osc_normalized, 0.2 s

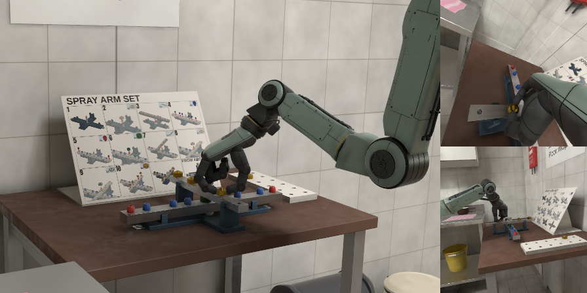R 523 184 76, -1 0 -100, 54 84 0, 9, tips 22 36 128, 24 74 130, 8 54 75, -14 51 67. Base. Camera -762 998 487, 83 -52 -19, -53 -85 3

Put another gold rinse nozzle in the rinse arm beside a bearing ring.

[-0.001, -0.003, 0.006, 0.014, -0.005, -0.154, 1.00, 0.000, 0.000, 0.000, 0.000, 0.000, 0.000, 0.000, 0.000, 0.000, 0.000, 0.000, 0.000, 0.000, 0.000, 0.000]
